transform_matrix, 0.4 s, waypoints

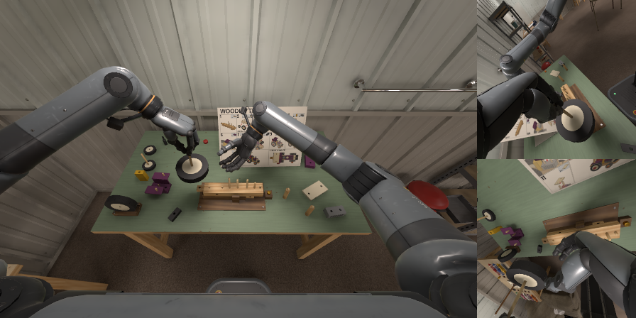R 527 60 1051, -56 82 -9, 5 -7 -100, 50, tips 17 13 124, 27 80 125, 6 80 125, -16 80 121. L 479 161 1150, -2 0 -100, 1 100 0, 0, tips 17 -41 123, 24 -54 125, 6 -50 123, -14 -43 57. Base. Head 0 50. Camera 128 0 1527, 64 0 -77, 0 -100 0
right matrix: 0.825 0.053 -0.563 0.527 0.565 -0.075 0.822 0.060 0.002 -0.996 -0.092 1.051; gripper: 0.050; thumb: 0.017 0.013 0.124; index: 0.027 0.080 0.125; middle: 0.006 0.080 0.125; ring: -0.016 0.080 0.121
left matrix: -1.000 0.007 -0.016 0.479 0.007 1.000 0.003 0.161 0.016 0.003 -1.000 1.150; gripper: 0.000; thumb: 0.017 -0.041 0.123; index: 0.024 -0.054 0.125; middle: 0.006 -0.050 0.123; ring: -0.014 -0.043 0.057
base: 0.000 0.000 0.000
head: 0.002 0.873

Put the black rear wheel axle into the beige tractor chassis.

right matrix: 0.871 -0.002 -0.491 0.528 0.491 0.008 0.871 0.086 0.002 -1.000 0.008 1.051; index: 0.026 0.080 0.125
left matrix: -1.000 0.007 -0.015 0.479 0.007 1.000 0.003 0.161 0.015 0.003 -1.000 1.150; thumb: 0.018 -0.049 0.120; index: 0.023 -0.048 0.123; middle: 0.006 -0.049 0.122; ring: -0.013 -0.042 0.057
